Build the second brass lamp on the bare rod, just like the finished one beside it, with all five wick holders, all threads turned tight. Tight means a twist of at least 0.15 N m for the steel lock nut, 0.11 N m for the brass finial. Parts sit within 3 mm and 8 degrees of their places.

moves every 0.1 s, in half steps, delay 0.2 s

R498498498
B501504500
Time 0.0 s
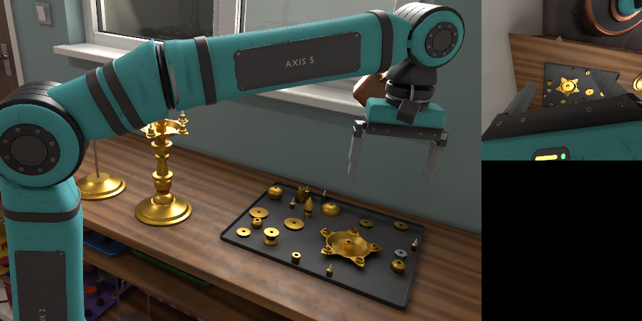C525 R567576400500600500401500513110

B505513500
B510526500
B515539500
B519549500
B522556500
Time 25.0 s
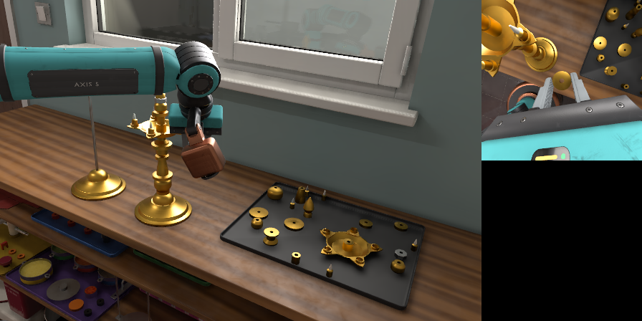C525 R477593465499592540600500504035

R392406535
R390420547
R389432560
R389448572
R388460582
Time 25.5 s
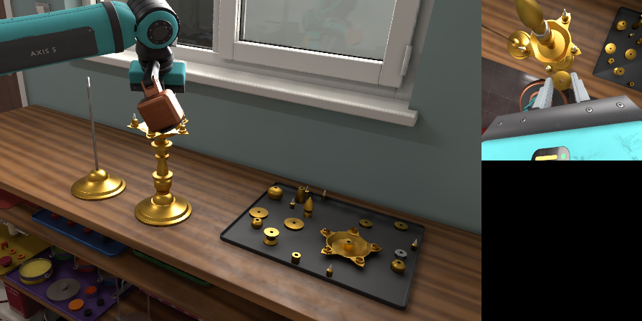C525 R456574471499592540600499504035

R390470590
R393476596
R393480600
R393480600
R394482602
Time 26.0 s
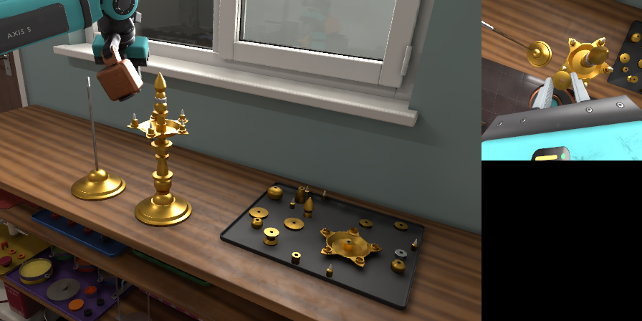C525 R433567489499592539600499504035

R396484601
R396486603
R400488601
R410498591
R426508574
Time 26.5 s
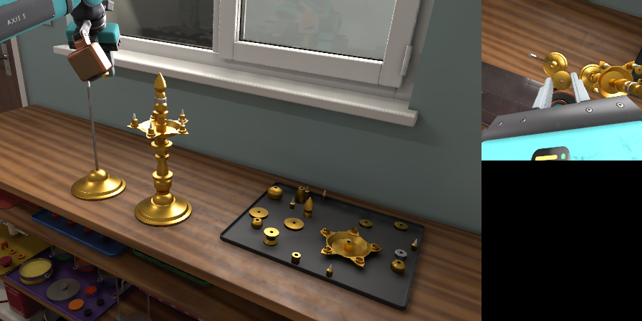C525 R412564509499592540600499504035

R451520547
R474530525
R492526510
hold
hold
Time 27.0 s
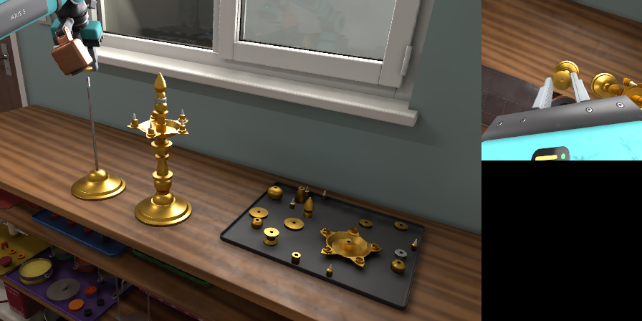C525 R401567521498592540600500504035

hold
R500498498
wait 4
R501498496
hold
hold
hold
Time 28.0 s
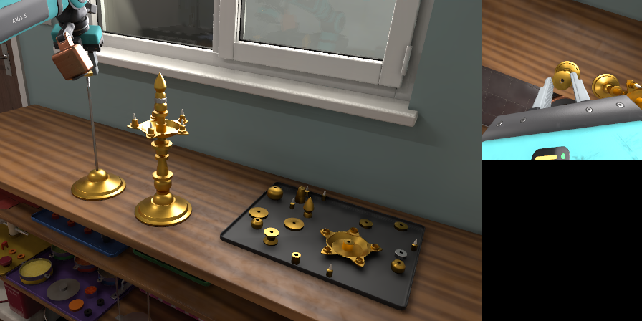C525 R401568521498592540600500504035

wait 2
R498500498
R498504498
R500508498
R500510498
R500510498
R500506498
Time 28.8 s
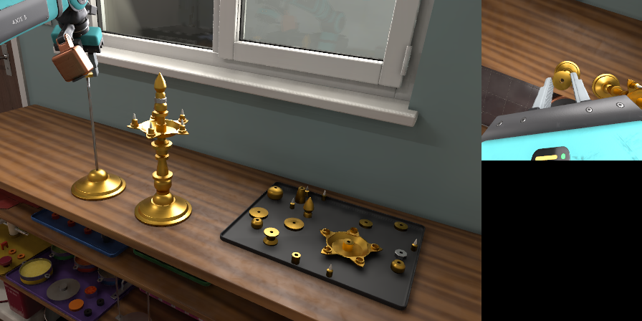C525 R401569521498592540600500504035

hold
hold
hold
R500514498
R500536498
R500570498
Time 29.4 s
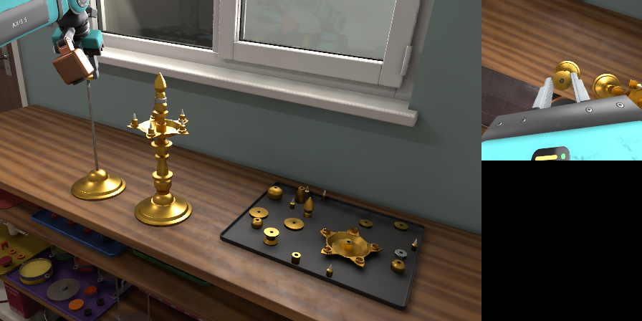C525 R401571521498592540600500504035

R500598498
R499620496
R500634498
R500636498
R500636498
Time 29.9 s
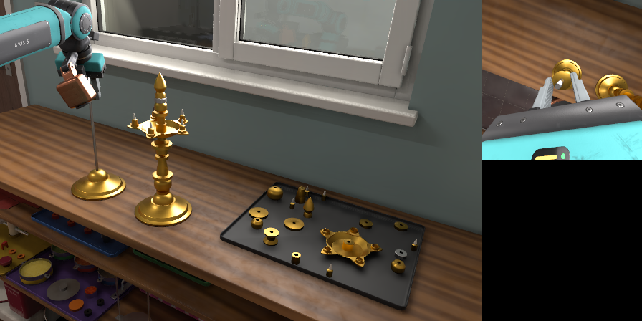C525 R401591522498591540600500504035

R500636498
R500636498500500502500
R500638498
R500634498
R500620498
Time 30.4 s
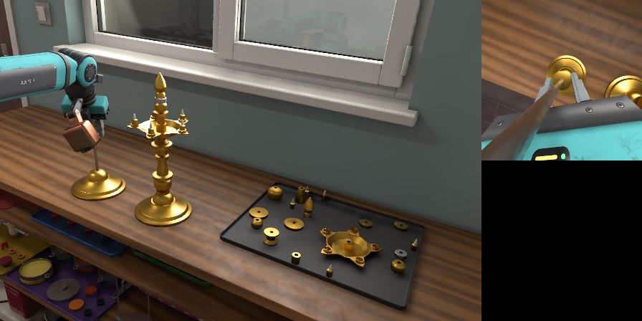C525 R401619521497591541600501505035

R500598498
R500568498
R500544498
hold
hold
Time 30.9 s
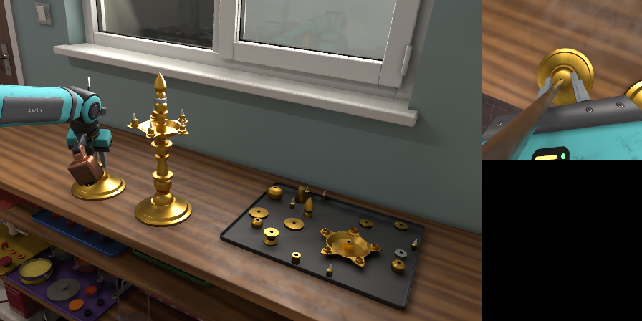C525 R401639521497591540600501504035

hold
hold
R500498498500500500515
hold
hold
hold
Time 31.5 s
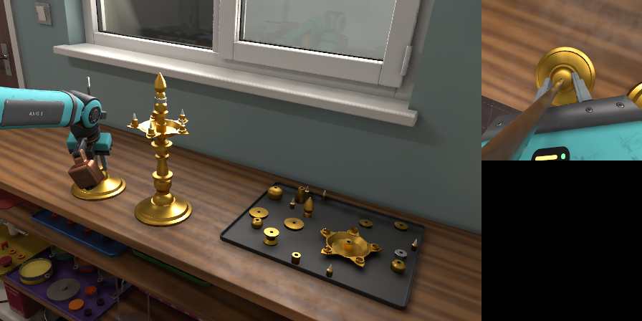C525 R401640521497591540600501504050

R501490496
R507478491
R514466473
R523464445
R530468414500498500500
R536474386502494500500
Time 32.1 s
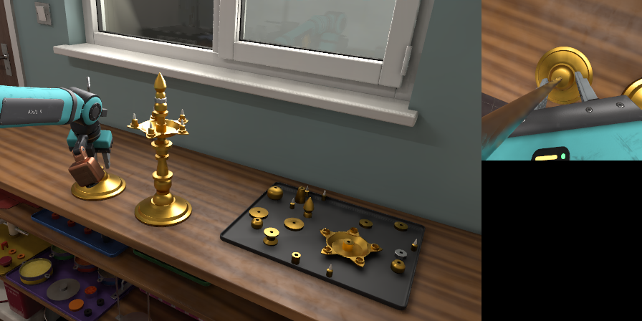C525 R402636518497591540600501504050

R541478369504490499500
R545482361506486499500
R545486364506482499500
R546490373506482499500
R546492384504482500500
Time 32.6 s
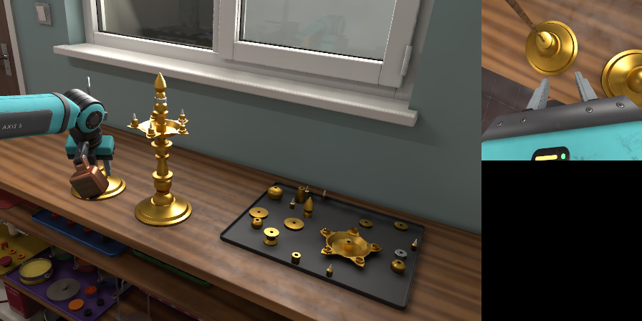C525 R411632493494590543599501512050

R550494396504484500500
R554496404504484500500
R560498411504484500500
R570498418502484500500
R578498424502484500500
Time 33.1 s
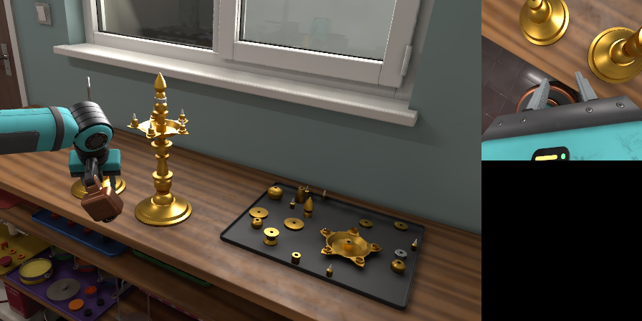C525 R421631472488588546597500524050

R591500428502482500512
R609500432502480500500
R626502442502476500500
R638504458500476500500
R645506481500474500500
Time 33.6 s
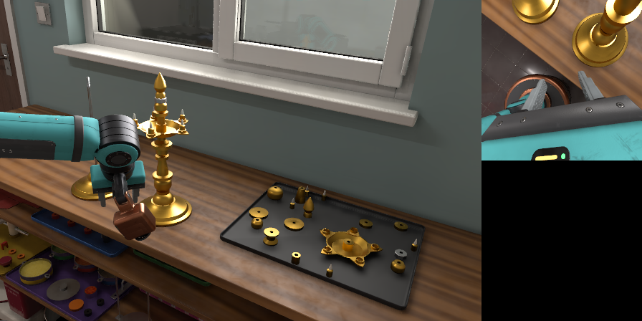C525 R439630458482587546593500537062

R645506505500474500500
R641506531498472500500
R636506552498474500500
R628506571499474498500
R621506581499476497500
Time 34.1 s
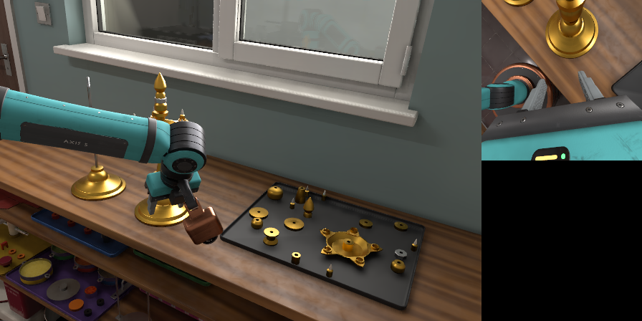C525 R471632461473587541583500555062

R615506587499478497500
R612504591497480497500
R609504593497480497500
R607502595497480496500
R608504596497480496500
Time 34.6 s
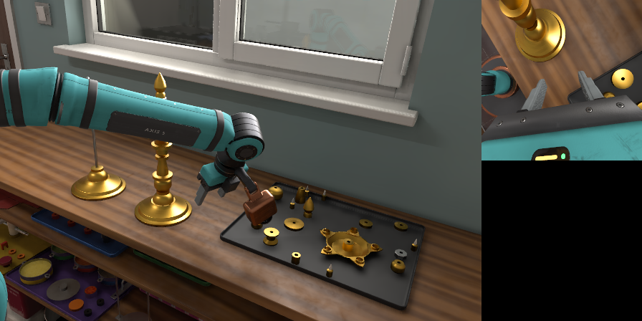C525 R492633477468588535574500567062

R608504597498480496500
R608504598499482494500
R605504599499482494500
R605506597499482494500
R603508599498482496500
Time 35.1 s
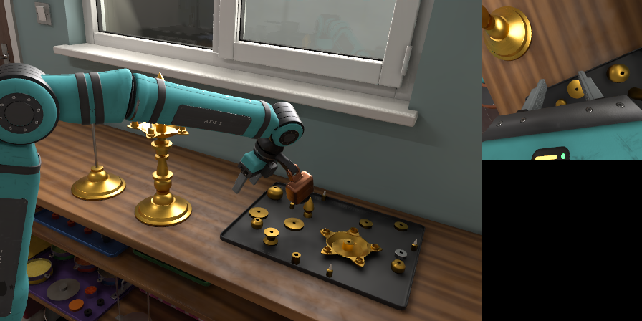C525 R515634497466590528564500577062

R596514591498484496500
R581522575498486496500
R555528553500490497500
R529536528
R511532511
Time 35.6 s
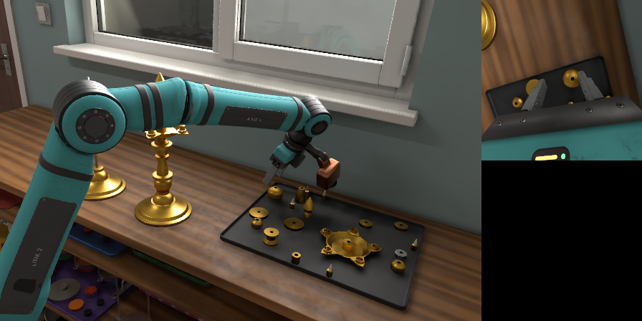C525 R534639515466591522554500584062

R501522501
hold
hold
hold
hold
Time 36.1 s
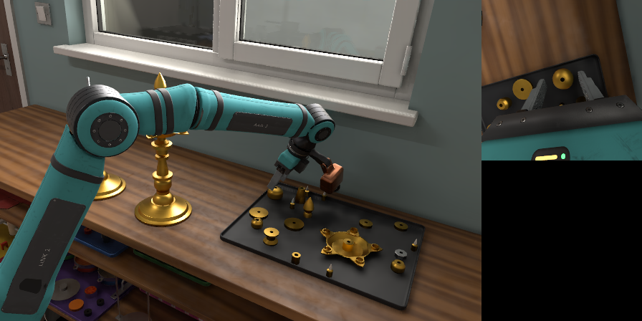C525 R535643516466591522554500584062

hold
hold
R497494500
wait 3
R497498497
hold
hold
R499506499
R499518499
R499534499
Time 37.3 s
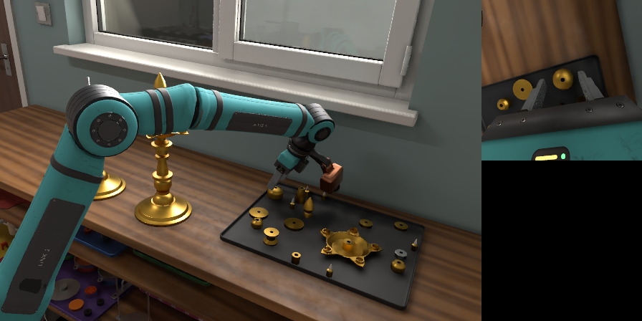C525 R535643516466591522554500584062

R497544497
R497542497
R497536497
R499522499
hold
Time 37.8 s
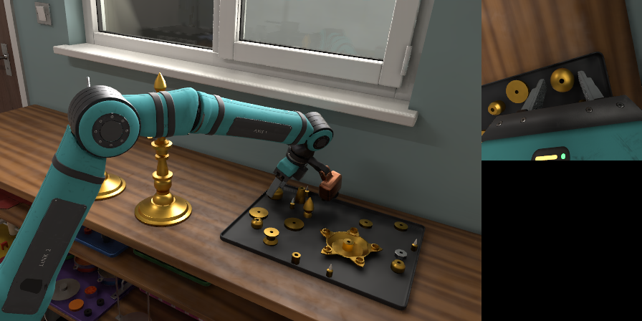C525 R535650516466591522554500584062

hold
R499496499500500500460
R499496499500500500460
R499496499500500500460
R499496499501500499490
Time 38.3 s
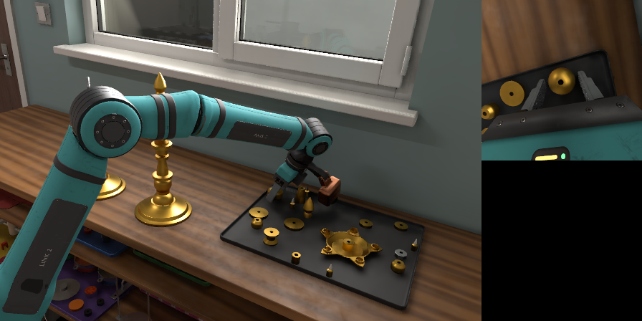C525 R535652516466591522554500584048

R499496499501500499490
R499496499501500499490
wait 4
R499478499
R496456499
R484420499500504500500
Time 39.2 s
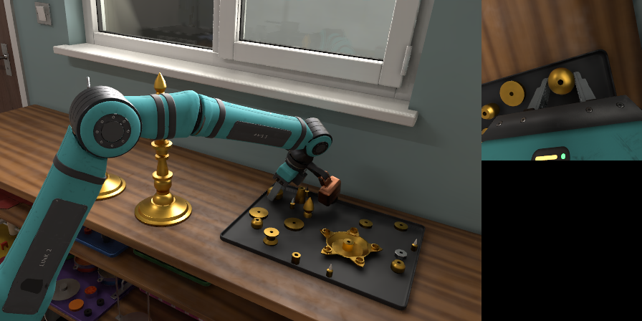C525 R535652516466591522554499584046

R467392499500508500500
R446374497500512500500
R428372497500516500500
R414374499500520500500
R408378498500522500500
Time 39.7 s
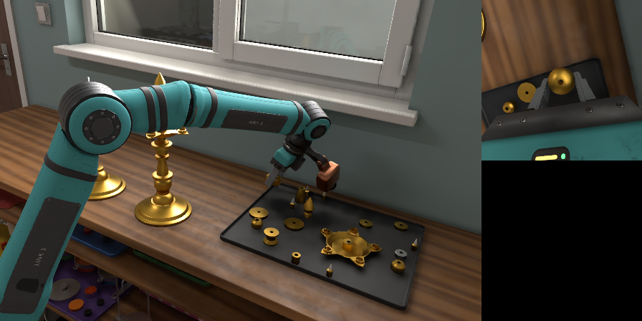C525 R529633516468592524559499581046

R405382498500522500500
R404382496500522500500
R402384498502522501500
R403382496502524501500
R402384497502524501500
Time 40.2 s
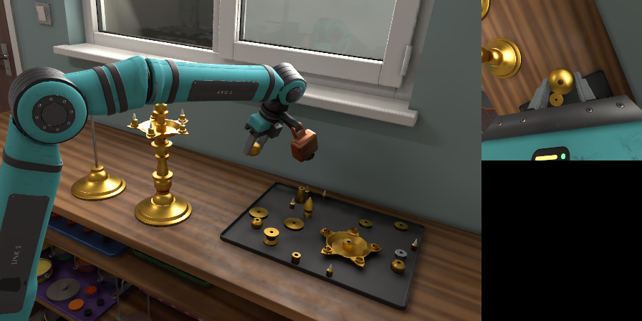C525 R512612516472592528570499572046

R400384496500524500500
R398386495500522500500
R397388496500524500500
R394392495502524501500
R390398493502524501500
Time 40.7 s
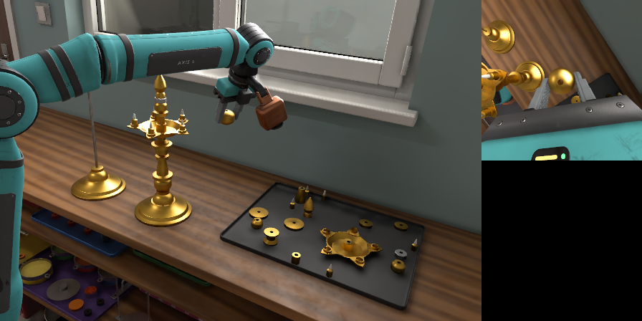C525 R492589515477592533581499559046

R381406492502524501500
R375414488500526500500
R370424488499526502500
R367432486500528502500
R363444491502526500500
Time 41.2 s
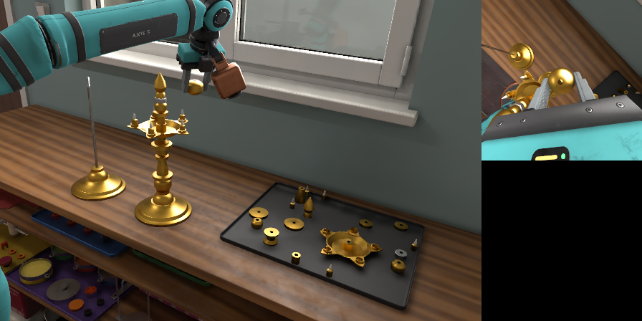C525 R469571514484592536590499543046

R361452494502526500500
R357462501502524500500
R357470509500524502500
R355482516500524502500
R356490521500522500500
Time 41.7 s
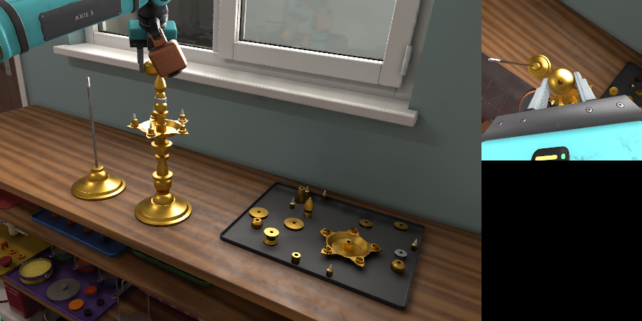C525 R438560514491592539597499523046

R354498526502520500500
R359504529502518500500
R374512528502516502500
R396520523500514502500
R431528515
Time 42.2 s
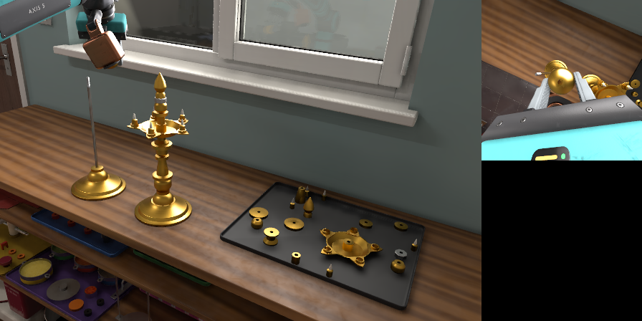C525 R409561519498592540600499508046

R464532506
R488524500
hold
hold
hold
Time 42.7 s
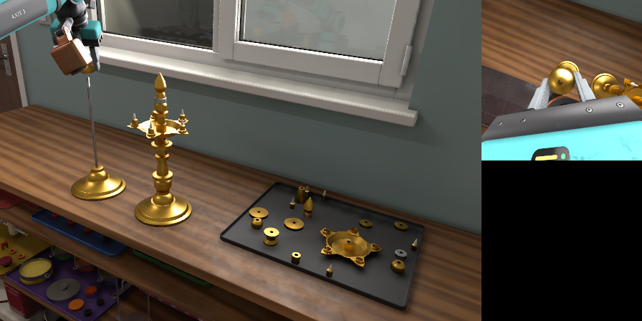C525 R400566521499592540600500504046

hold
hold
hold
R502496498
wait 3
R499496496502500500500
R499498496
R499502496
